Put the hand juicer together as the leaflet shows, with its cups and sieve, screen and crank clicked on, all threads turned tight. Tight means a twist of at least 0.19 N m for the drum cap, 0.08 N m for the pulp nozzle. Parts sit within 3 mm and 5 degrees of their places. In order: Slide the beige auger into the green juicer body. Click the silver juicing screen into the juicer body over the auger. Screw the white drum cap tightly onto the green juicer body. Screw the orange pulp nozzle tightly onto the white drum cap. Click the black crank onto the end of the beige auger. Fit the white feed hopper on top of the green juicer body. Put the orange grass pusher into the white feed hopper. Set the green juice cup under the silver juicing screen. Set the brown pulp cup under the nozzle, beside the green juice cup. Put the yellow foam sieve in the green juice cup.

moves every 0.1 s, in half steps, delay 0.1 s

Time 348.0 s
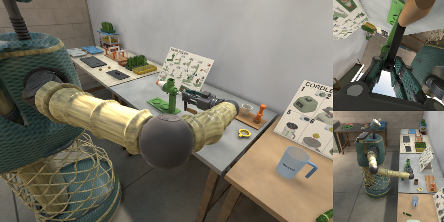C534 R531607439428506569432510428023e502562311

R485538513494512517500
R487516514
hold
hold
R500500500500500500500
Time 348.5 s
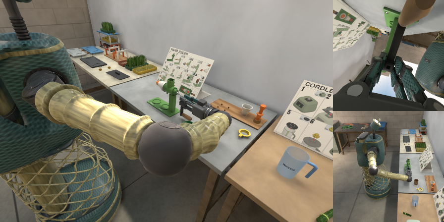C534 R529615441433501574426500433023e501566310

hold
R495492505505500497500
R492484511508500491500
R489480516511500486500
R486478518513500486500
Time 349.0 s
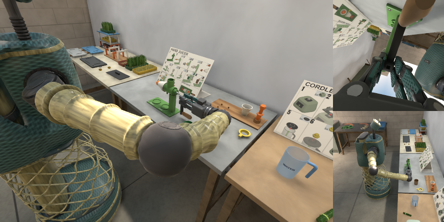C534 R528613442433500574426506433023e501566310

R484482517510500490500
R487490516505500495500
R487496516
R487498516500500498500
R487498514
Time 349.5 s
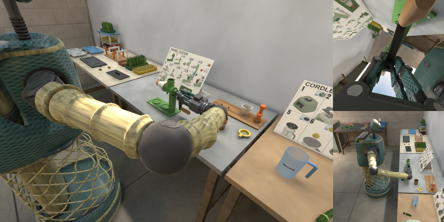C534 R524610447433500574427515434023e501566310

R487500514
R489500514
R489500512
hold
R492500509
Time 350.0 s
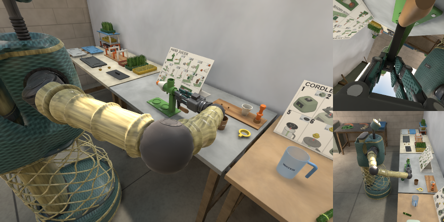C534 R522610449433500574427516434023e502565311

hold
hold
R498500502494500507500
R503500495487500514500
R505500495485500515500
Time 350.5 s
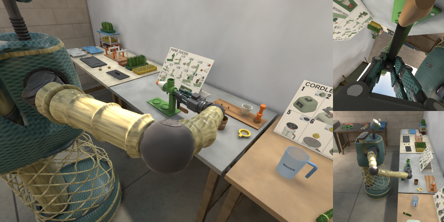C534 R522610449433500574426509433023e502565311

R505500495487500514500
R503500496492500509500
R503500496497500504500
hold
hold
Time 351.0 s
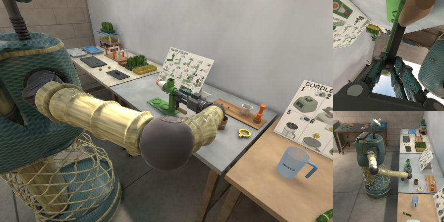C534 R523610449433500574426499433023e502564311

R500500500
hold
hold
hold
R500498500
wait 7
R498500502500500500520
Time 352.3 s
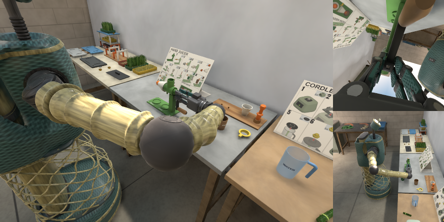C534 R523610449433501574426499433023e502564312

hold
hold
hold
R502498498
R518498483498500500500
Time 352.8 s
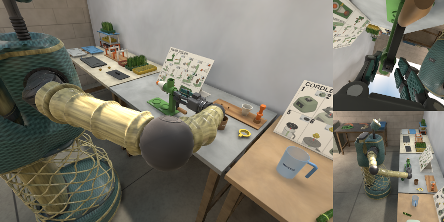C534 R523610449433500574426499433044e502564312

R535496468496498497500
R549488467487496491500
R559480479475496485500
R559474490469494482500
R556474495467494481514
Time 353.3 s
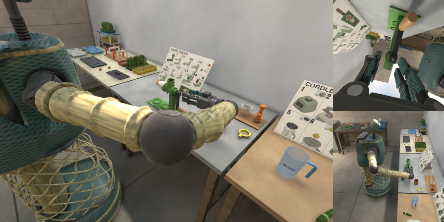C534 R536606442432518571428496431044e502557314

R555478501467494479500
R557482501469494480527
R563488502469494480500e519452557
R570494506468494477514e521454566
R575506511468496477500
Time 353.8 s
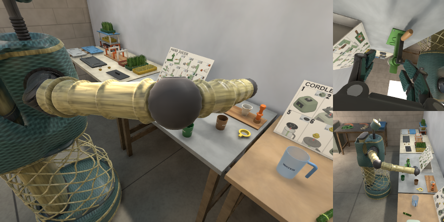C534 R552603441434547559430490429074e506546324

R581516514470496478500
R589526516472496476500
R596532517473498474500
R598534520473498472500e527488601
R596534519473498472500e523496600
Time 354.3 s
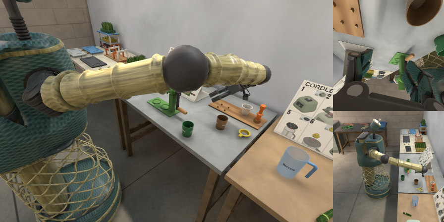C534 R576609445445573541429487430084e513537349

R595530517473500470500e519498596
R591524514474500468500
R585516513476500469500
R584510511478500469500
R580508508478500467500
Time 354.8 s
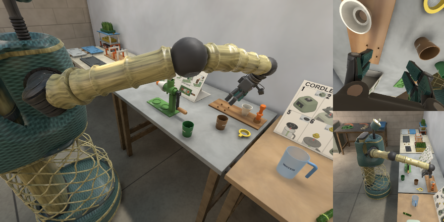C534 R601615448467592522427490432084e518537374

R578504508478500467500
R574504507478500467500
R570510506480500467500e503512556
R556520505485500474500e504518542
R538526502489500484500e504518531
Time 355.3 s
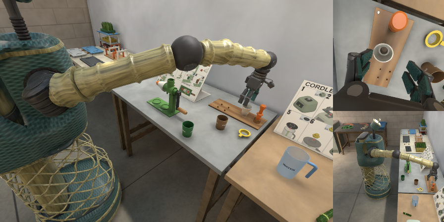C534 R621617450494600504425498434084e519539393

R518520502494500491500e501510515
R505506503
R500498502498500498500
hold
R498500502
